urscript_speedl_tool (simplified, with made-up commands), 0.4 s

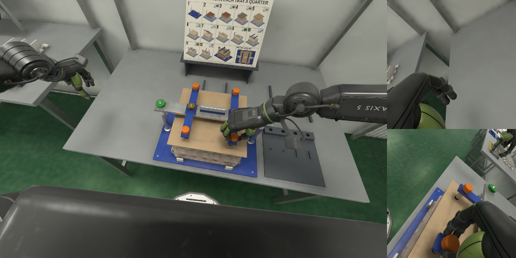R 140 460 237, 0 100 0, -99 0 17, 19, tips 15 30 124, 23 63 125, 6 66 125, -10 43 56, -22 42 51. L -396 417 417, 0 100 1, 23 1 -97, 51, tips 15 -14 124, 24 -80 125, 6 -80 125, -10 -40 66, -21 -39 60. Base. Camera 1412, 0 86 51, 100 0 0

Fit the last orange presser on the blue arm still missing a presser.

right: speedl(in_tool([-0.001, -0.001, 0.011, 0.00, 0.00, 0.00]), a=5)
right: rq_move(242)
right: set_thumb([0.000, 0.000, 0.000])
right: set_index([0.000, 0.000, 0.000])
right: set_middle([0.000, 0.000, 0.000])
right: set_ring([0.000, 0.000, 0.000])
right: set_little([0.000, 0.000, 0.000])
left: speedl(in_tool([0.000, 0.000, 0.000, 0.00, 0.00, 0.00]), a=5)
left: rq_move(120)
left: set_thumb([0.000, 0.000, 0.000])
left: set_index([0.000, 0.000, 0.000])
left: set_middle([0.000, 0.000, 0.000])
left: set_ring([0.000, 0.000, 0.000])
left: set_little([0.000, 0.000, 0.000])
set_base([0.000, 0.000, 0.000])
